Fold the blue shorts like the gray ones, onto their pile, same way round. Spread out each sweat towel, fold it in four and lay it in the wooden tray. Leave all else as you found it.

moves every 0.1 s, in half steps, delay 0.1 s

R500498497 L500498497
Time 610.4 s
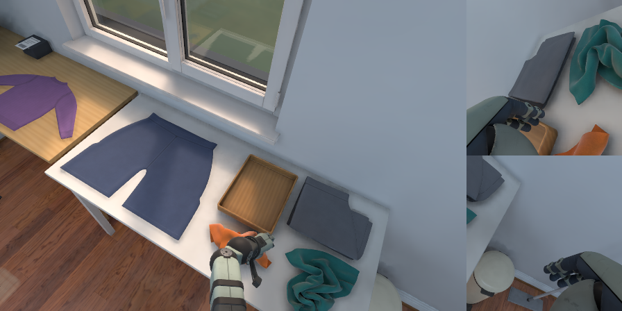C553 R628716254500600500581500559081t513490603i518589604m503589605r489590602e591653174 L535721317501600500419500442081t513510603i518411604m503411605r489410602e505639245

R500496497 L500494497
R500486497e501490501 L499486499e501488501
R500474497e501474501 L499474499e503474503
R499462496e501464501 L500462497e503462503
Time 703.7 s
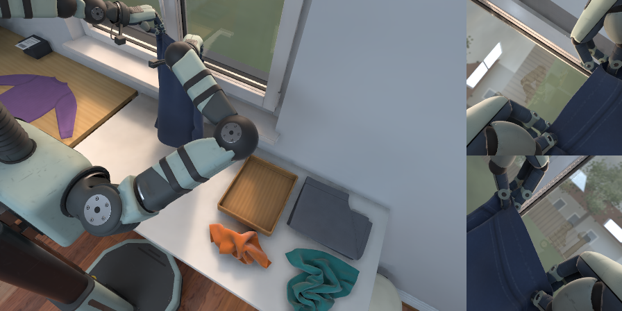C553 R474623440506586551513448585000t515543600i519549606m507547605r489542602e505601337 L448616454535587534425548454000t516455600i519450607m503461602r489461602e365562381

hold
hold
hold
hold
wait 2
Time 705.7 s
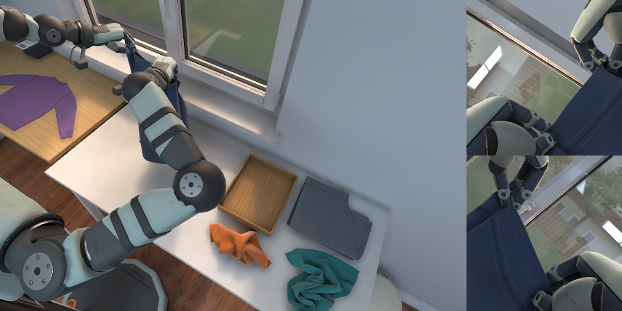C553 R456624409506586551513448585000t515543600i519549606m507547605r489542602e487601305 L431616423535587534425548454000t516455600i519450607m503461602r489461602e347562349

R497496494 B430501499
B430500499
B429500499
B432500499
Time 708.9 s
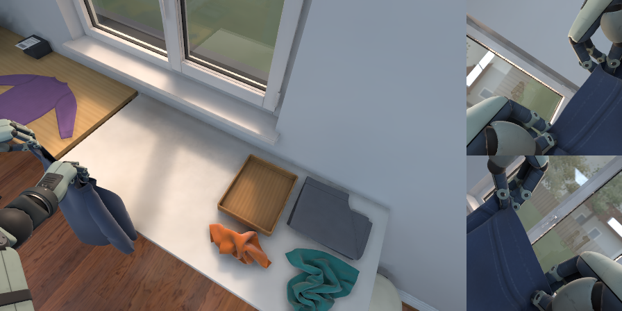C553 R413641335504589546515454588000t515543600i519549606m507547605r489542602e445607232 L388633349532590530423543452000t516455600i519450607m503461602r489461602e309565282

R499560499494500503500 L496564499494500503500
R497560500494500503500 L497564500494500503500
R496562499494500503500 L497564500496500504500
R497560497494498503500 L499562499496498504500
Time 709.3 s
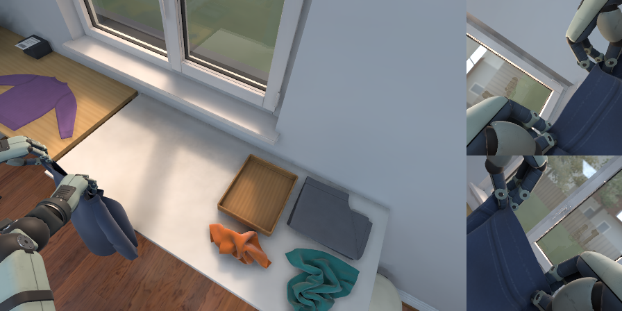C553 R413655335501591541516459590000t515543600i519549606m507547605r489542602e447614234 L388648349529592526422539451000t516455600i519450607m503461602r489461602e314568288

R499560496493498504500 L497562497494498503500
R499560499493500504500e503536511 L499562496494500503500
R497560500494500503500 L497562497496500504500
R497560500494500503500 L497562500496500504500
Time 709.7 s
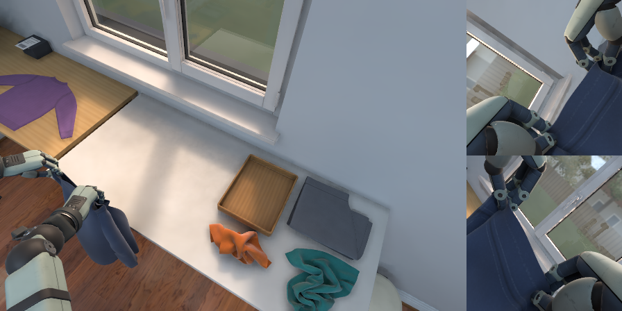C553 R413668334499593536516464592000t515543600i519550606m507547605r489542602e448620236 L388662349526594523421534449000t516455600i519450607m503461602r489461602e319574295

R499560499493500504500 L497562500496500504500
R497560497493500504500 L499562499496500504500
R497560497494498503500 L499562499494498503500
R497562497494498503500 L496564499494498503500
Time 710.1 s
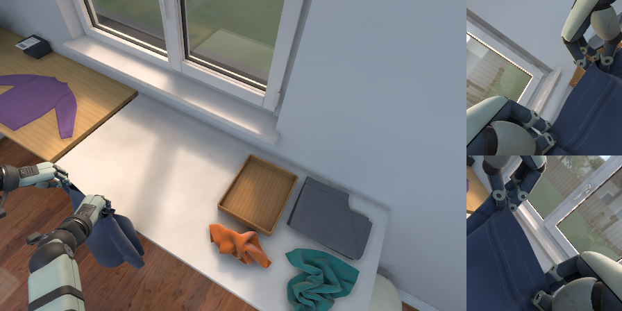C553 R413682335496595532517469594000t515543600i519550606m507547605r489542602e448626238 L388676349523595519420530448000t516455600i519450607m503461602r489461602e324581301

R497562497e499538507 L496564499497500503500
R499560499497500503500e499540507 L499562499497500503500
R499560499497502503500e497538508 L499564499496500501500
R499560499497500503500e493536510 L499564501
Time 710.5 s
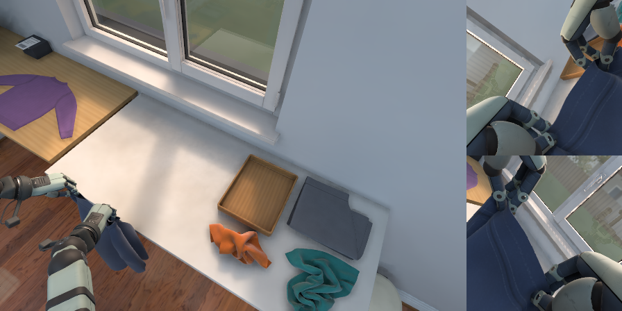C553 R413696334494596529517473595000t515543600i519550606m507547605r489542602e447634239 L388690349521596516420526446000t516455600i519450607m503461602r489461602e329590307

R499558499496500501500e493534510 L499562501499500501500
R497562497e492534511 L499564501497500503500
R496560499499500501500e490530513 L499562501497500503500
R499560499497500503500e489534511 L499562501496500501500
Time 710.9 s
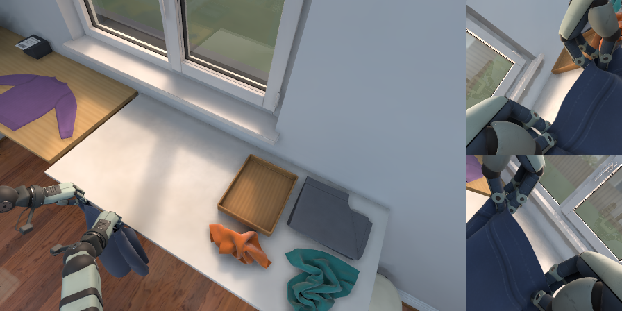C553 R413709334493596526517476595000t515543600i519550606m507547605r489542602e446641241 L388704350520597514420524445000t516455600i519450607m503461602r489461602e333601312

R499560499497500503500 L499562501496500501500
R497560497497500503500 L499562501
R497558497496500501500 L500562503497500503500
R497556497 L500558503
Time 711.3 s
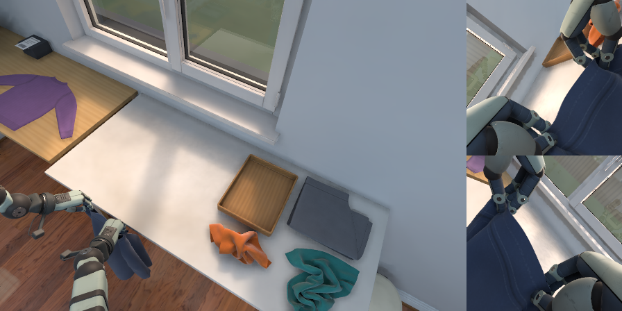C553 R413723335491597524518478596000t515543600i519550606m507547605r489542602e444648243 L389718350518598511419522445000t516455600i519450607m503461602r489461602e335613316

R499548499499500501500 L499550501499500501500
R499536499499500501500 L499538499
R499524499 L499526499499500501500
R500512497 L499512499
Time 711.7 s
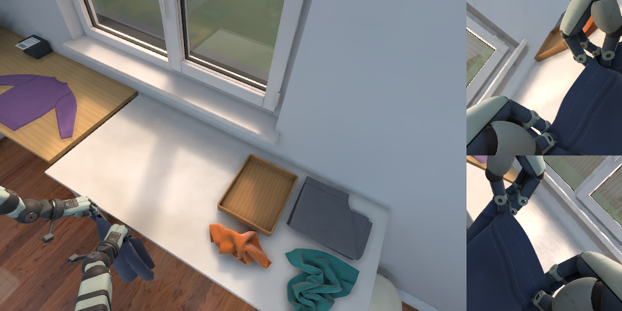C553 R413734335490597522518480596000t515543600i519550606m507547605r489542602e441653245 L389730351517598510419519445000t516455600i519450607m503461602r489461602e336623318

R499502496
hold
hold
hold
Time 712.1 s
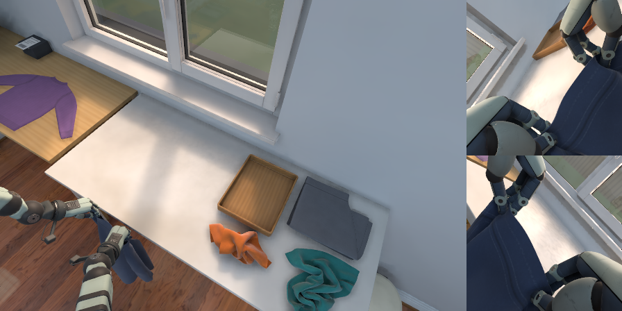C553 R413736334490597522518480596000t515543600i519550606m507547605r489542602e440654246 L389732351516598509419519444000t516455600i519450607m503461602r489461602e336625318

hold
hold
hold
hold
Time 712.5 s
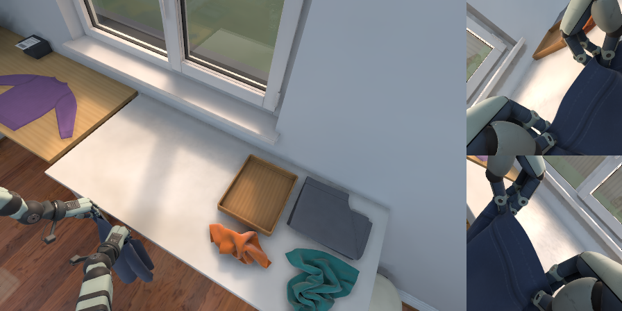C553 R413736334491597522518480596000t515543600i519550606m507547605r489542602e440654246 L389732351516598509419519444000t516455600i519450607m503461602r489461602e336625318

hold
hold
hold
hold
hold
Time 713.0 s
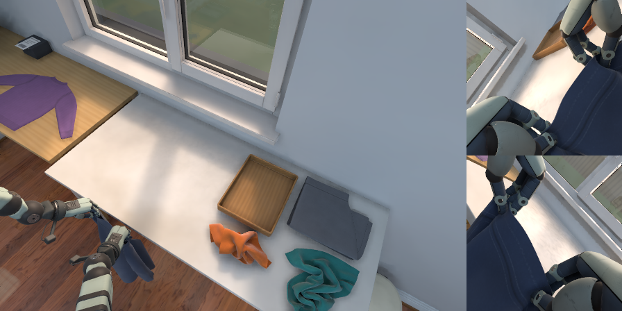C553 R413736334491597522518480596000t515543600i519550606m507547605r489542602e440654246 L389732351516598509419519444000t516455600i519450607m503461602r489461602e336625318

hold
hold
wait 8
R499502501 L499502501
R499506504 L500508506
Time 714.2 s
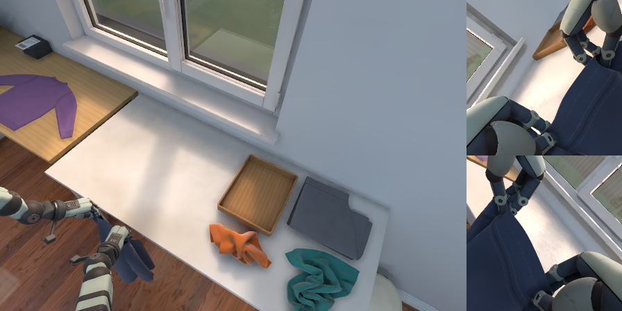C553 R413736334491597522518480596000t515543600i519550606m507547605r489542602e440654246 L389732351516598509419519444000t516455600i519450607m503461602r489461602e336625318

R501512507 L500516508501500499500
R501514510501500499500 L500520511
R501518513e484524510 L501522516503500497500
R501518516504500499500e482526510 L501522518
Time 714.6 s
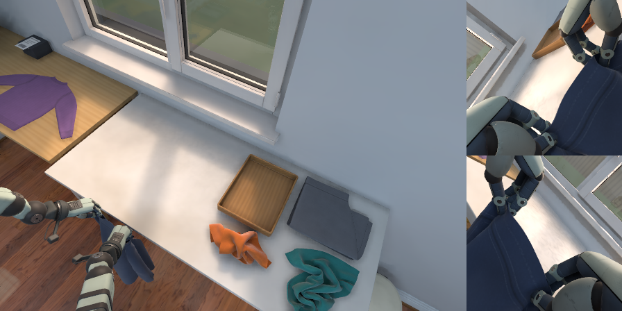C553 R414739336491597522518480596000t515543600i519550606m507547605r489542602e438656247 L390735353517598510419520445000t516455600i519450607m503461602r489461602e336629319

R501518516 L501522518
R500514517504500499500 L500520520504500499500
R500514517 L499518518
R499510518501500499500 L499514518503500497500
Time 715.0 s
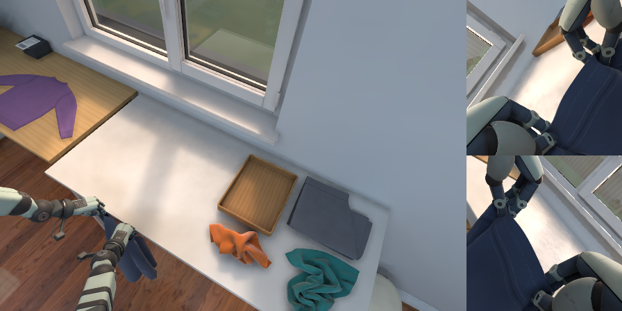C553 R414743340492597524518477596000t515543600i519550606m507547605r489542602e435661250 L390740357518598512419521445000t516455600i519450607m503461602r489461602e335636320

R500506520503500497500 L499510521503500497500
R500502520 L499508521
R499500521504500499500 L499506521504500499500
R499498521 L497504523
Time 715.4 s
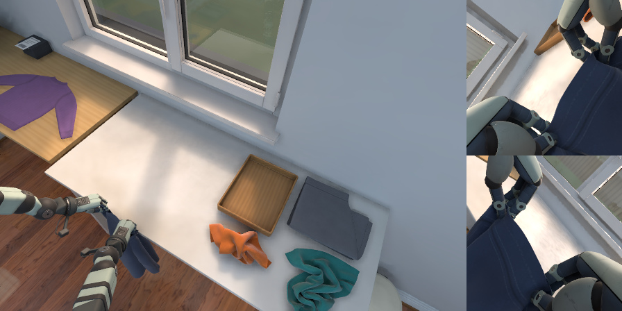C553 R414746345493596526517476595000t515543600i519550606m507547605r489542602e430663253 L391743362519597513419523446000t516455600i519450607m503461602r489461602e334642320

R496498521503500497500 L496504524503500497500
R494498523503500497500 L496502524503500497500
R494500523504500499500 L494504525504500499500
R494500525 L494502525504500499500
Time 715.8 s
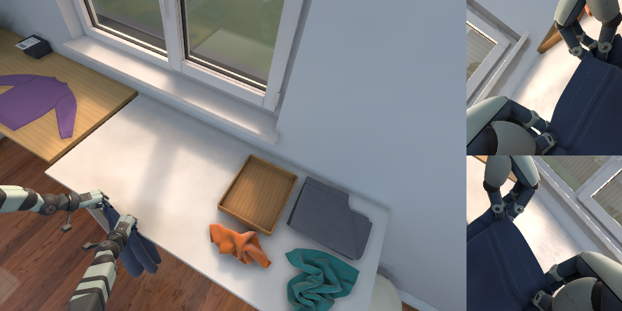C553 R414746350494596528517473595000t515543600i519550606m507547605r489542602e426665256 L390745368521597516420526446000t516455600i519450607m503461602r489461602e332646321

R494498525503500497500 L493502527503500497500
R493496527503502497500 L492500528503500497500
R492498528504500499500 L490500530
R492498528504500499500 L490500530504498499500
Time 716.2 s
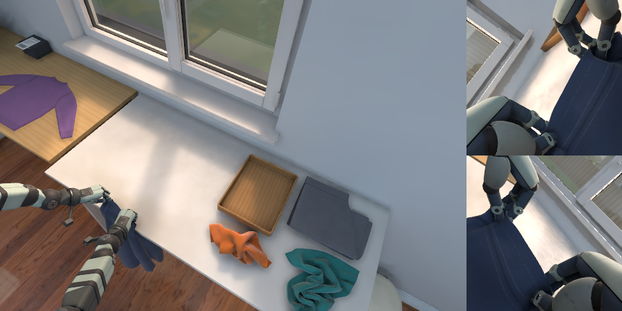C553 R413746356496595530517471594000t515543600i519550606m507547605r489542602e420667260 L390746374522596518420528447000t516455600i519450607m503461602r489461602e329652321

R492498525503500497500 L492500528
R492496523 L493498524503500497500
R493498518501500499500 L493498518
R494498511 L494498511
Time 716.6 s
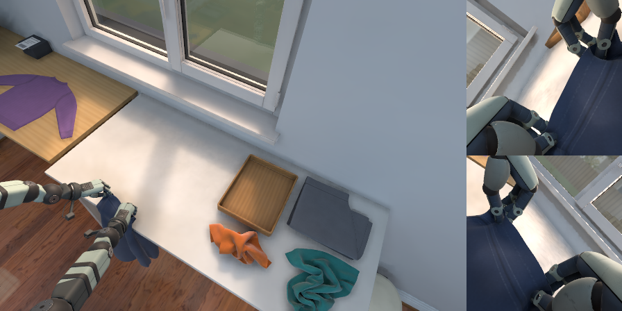C553 R411747363497595532516469594000t515543600i519550606m507547605r489542602e410669265 L388746381523595520421530447000t516455600i519450607m503461602r489461602e326658321

R497496503503500500500 L496496504503500500500
hold
R500496494
L500496497
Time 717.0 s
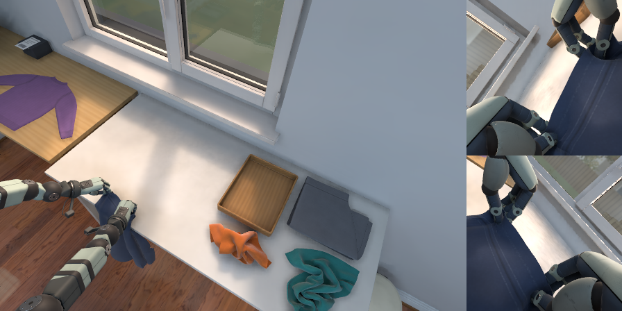C553 R411747365497594533516468593000t515543600i519550606m507547605r489542602e404671266 L387746383523595521421531448000t516455600i519450607m503461602r489461602e325660321

hold
hold
hold
hold
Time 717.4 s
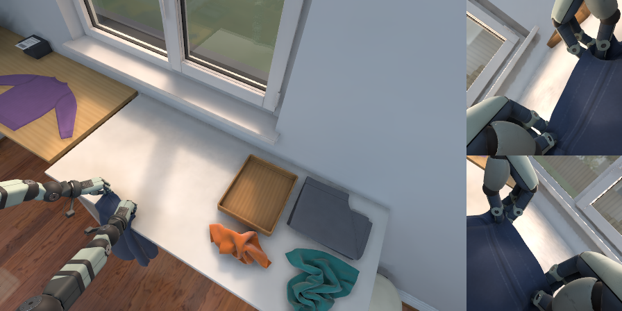C553 R411747365497594533516468593000t515543600i519550606m507547605r489542602e404671266 L387746383523595521421531448000t516455600i519450607m503461602r489461602e325661321

hold
hold
hold
hold
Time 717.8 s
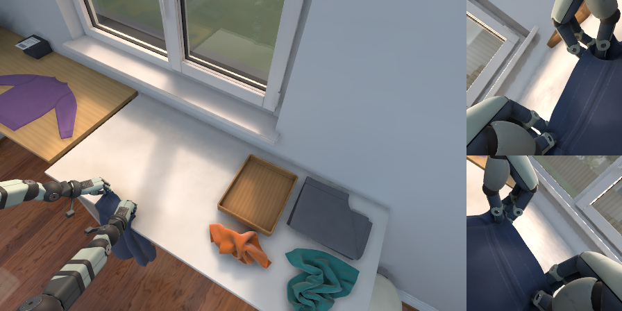C553 R411747365497594533516468593000t515543600i519550606m507547605r489542602e404671266 L387746383523595521421531448000t516455600i519450607m503461602r489461602e325661321

hold
hold
hold
hold
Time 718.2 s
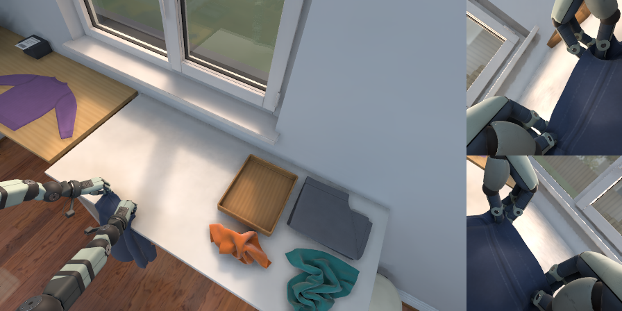C553 R411747365497594533516468593000t515543600i519550606m507547605r489542602e404671266 L387746383523595521421531448000t516455600i519450607m503461602r489461602e325661321

hold
hold
hold
hold
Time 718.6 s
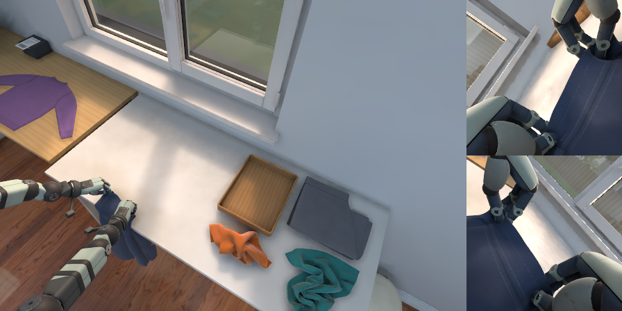C553 R411747365497594533516468593000t515543600i519550606m507547605r489542602e404671266 L387746383523595521421531448000t516455600i519450607m503461602r489461602e325661321

hold
hold
hold
hold
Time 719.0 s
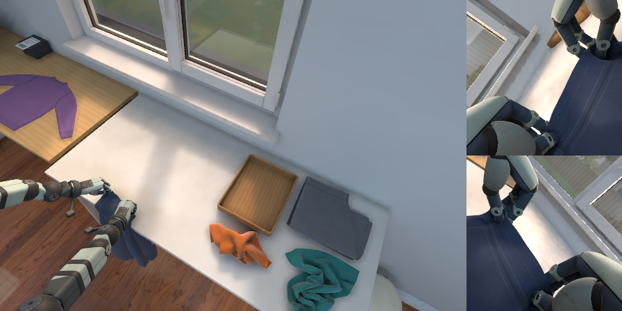C553 R411747365497594533516468593000t515543600i519550606m507547605r489542602e404671266 L387746383523595521421531448000t516455600i519450607m503461602r489461602e325661321

hold
hold
hold
hold
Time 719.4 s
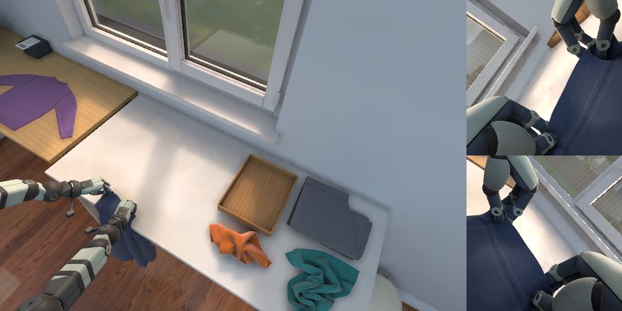C553 R411747365497594533516468593000t515543600i519550606m507547605r489542602e404671266 L387746383523595521421531448000t516455600i519450607m503461602r489461602e325661321

hold
hold
hold
hold
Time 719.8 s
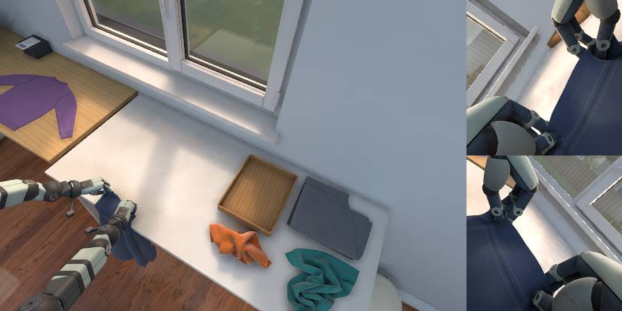C553 R411747365497594533516468593000t515543600i519550606m507547605r489542602e404671266 L387746383523595521421531448000t516455600i519450607m503461602r489461602e325661321

hold
hold
hold
hold
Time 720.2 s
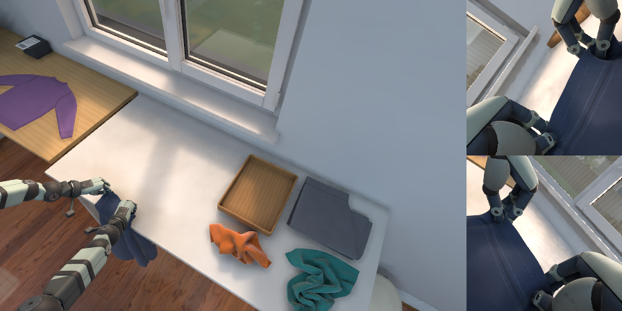C553 R411747365497594533516468593000t515543600i519550606m507547605r489542602e404671266 L387746383523595521421531448000t516455600i519450607m503461602r489461602e325661321

hold
hold
hold
hold
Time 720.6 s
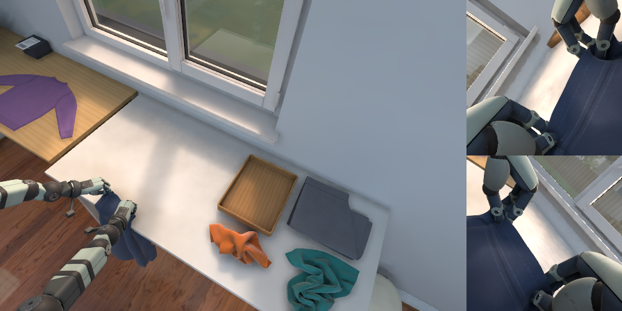C553 R411747365497594533516468593000t515543600i519550606m507547605r489542602e404671266 L387746383523595521421531448000t516455600i519450607m503461602r489461602e325661321

hold
hold
hold
hold
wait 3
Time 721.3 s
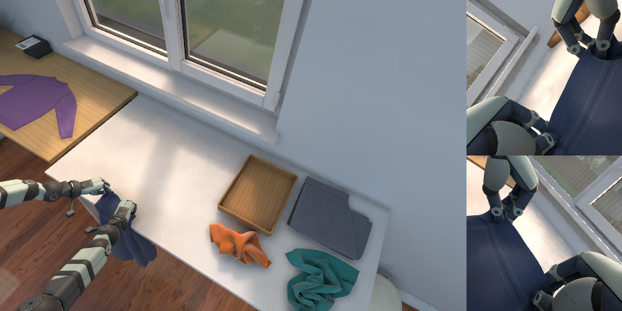C553 R411747365497594533516468593000t515543600i519550606m507547605r489542602e404671266 L387746383523595521421531448000t516455600i519450607m503461602r489461602e325661321

hold
hold
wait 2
B504502500
B512506500
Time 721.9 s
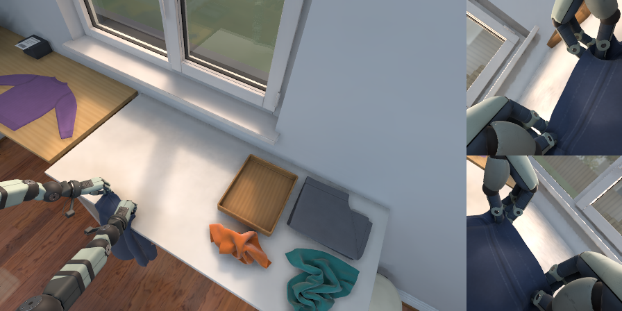C553 R411747365497594533516468593000t515543600i519550606m507547605r489542602e404671266 L387746383523595521421531448000t516455600i519450607m503461602r489461602e325661321

B522511500
B530516500
B537519500
B542522499
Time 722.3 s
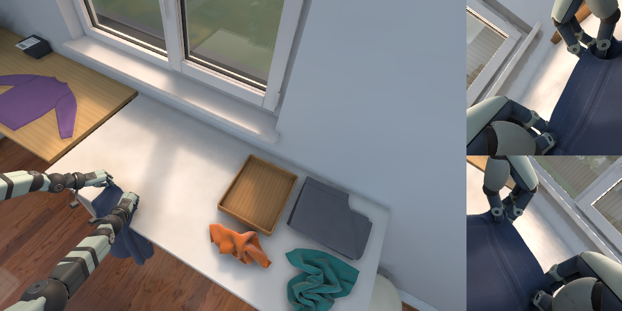C553 R412747376497594533516468593000t515543600i519550606m507547605r489542602e404672275 L388746394523595521421531448000t516455600i519450607m503461602r489461602e325661330

B545524499
B547524500
B546523500
B543522500
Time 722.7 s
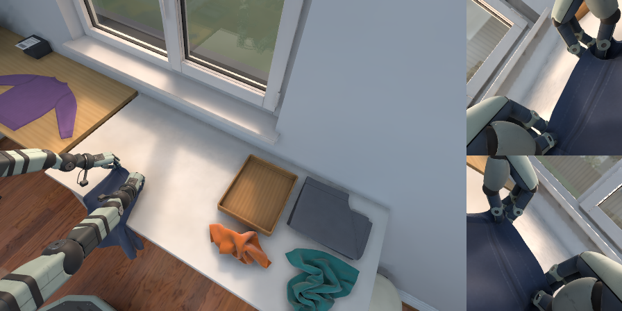C553 R413747399497594533516468593000t515543600i519550606m507547605r489542602e406671297 L390746417523595521421531448000t516455600i519450607m503461602r489461602e327661352

B539521500
B532517500
B525513500
B517508500
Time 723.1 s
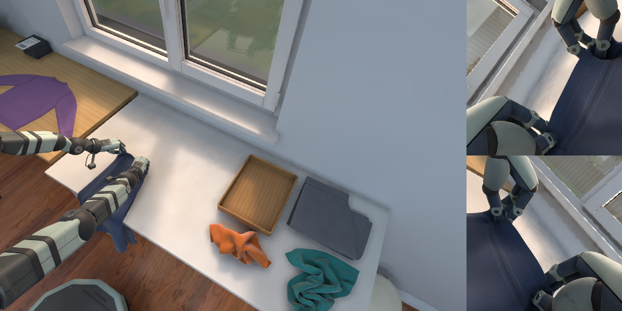C553 R414747417497594533516468593000t515543600i519550606m507547605r489542602e407671316 L391747435524595520421531448000t516455600i519450607m503461602r489461602e328660371

hold
hold
hold
hold
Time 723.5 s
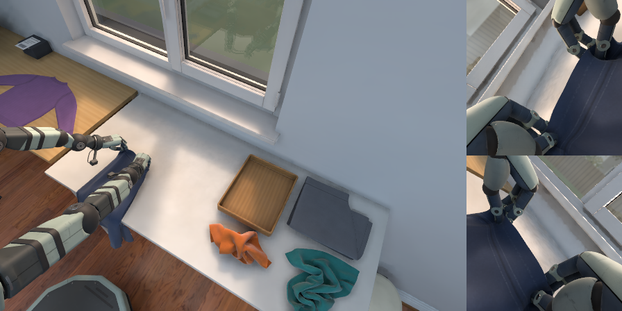C553 R415747420497594533516468593000t515543600i519550606m507547605r489542602e408671320 L391746437523595521421531448000t516455600i519450607m503461602r489461602e328660376

hold
hold
hold
hold
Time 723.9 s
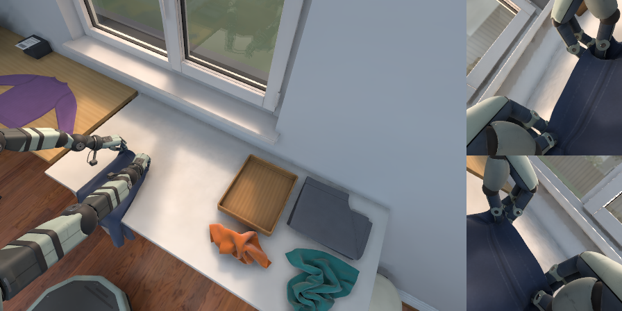C553 R415747420497594533516468593000t515543600i519550606m507547605r489542602e407671320 L391747437523595520420531448000t516455600i519450607m503461602r489461602e328661375

hold
hold
hold
hold
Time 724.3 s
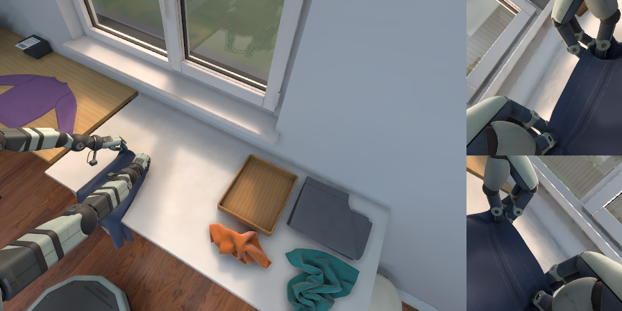C553 R415747419497594533516468593000t515543600i519550606m507547605r489542602e408671320 L391746437523595521421531448000t516455600i519450607m503461602r489461602e328660375

hold
hold
hold
hold
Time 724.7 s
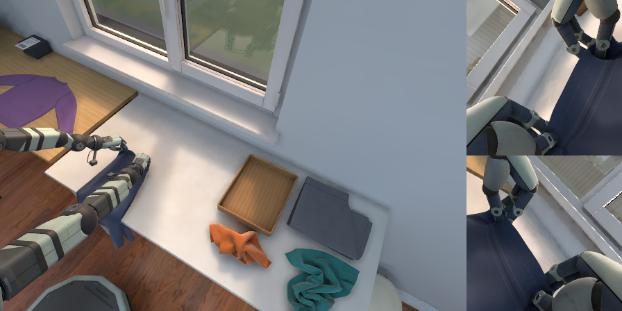C553 R415747420497594533516468593000t515543600i519550606m507547605r489542602e407671320 L391746437523595521421531448000t516455600i519450607m503461602r489461602e328661375

hold
hold
hold
hold
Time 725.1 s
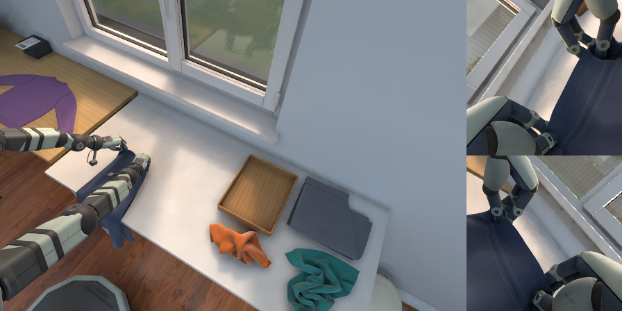C553 R415747420497594533516468593000t515543600i519550606m507547605r489542602e407671320 L391746437523595521421531448000t516455600i519450607m503461602r489461602e328660375

hold
hold
hold
hold
hold
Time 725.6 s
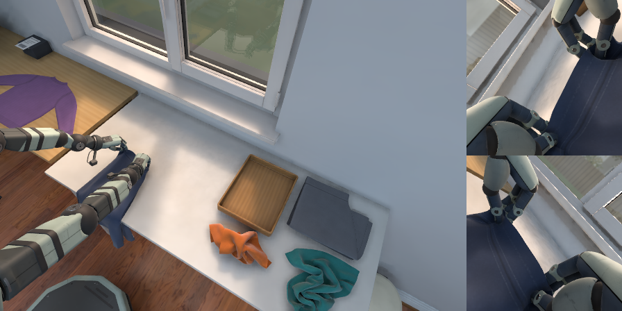C553 R415747420497594533516468593000t515543600i519550606m507547605r489542602e408671320 L391746437523595521421531448000t516455600i519450607m503461602r489461602e328660375

hold
hold
hold
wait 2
B504500500
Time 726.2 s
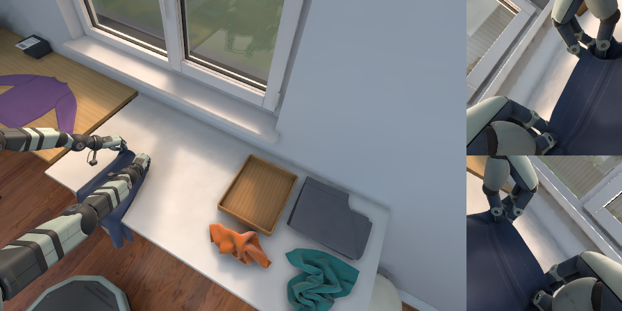C553 R415747420497594533516468593000t515543600i519550606m507547605r489542602e408671320 L391746437523595521421531448000t516455600i519450607m503461602r489461602e328660375

B511500500
B519500500
B526501500
B533501499
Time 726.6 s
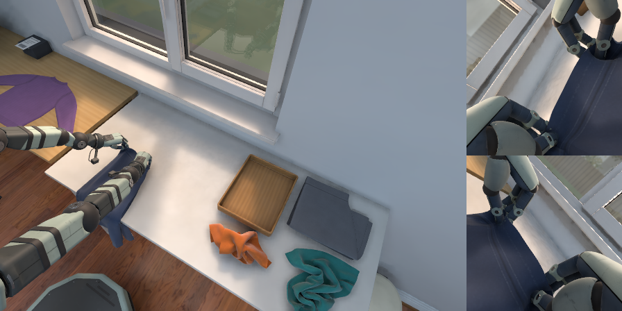C553 R416746422497594533516468593000t515543600i519550606m507547605r489542602e409671324 L393746440524595521421531448000t516455600i519450607m503461602r489461602e330661379

B538501499
B543500500
B546500500
B549501499
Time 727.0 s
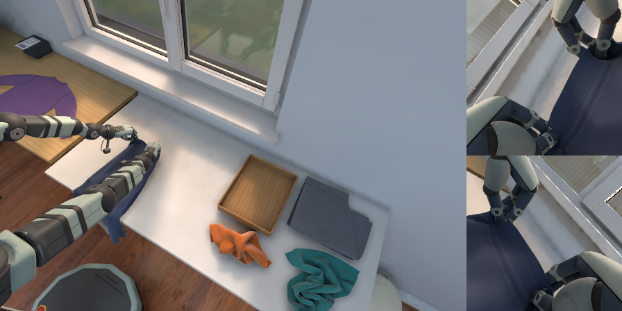C553 R425747437497594533516468593000t515543600i519550606m507547605r489542602e417671338 L401746455523595521420531448000t516455600i519450607m503461602r489461602e338661393

B550501499
B549501499
B547501500
B545501500
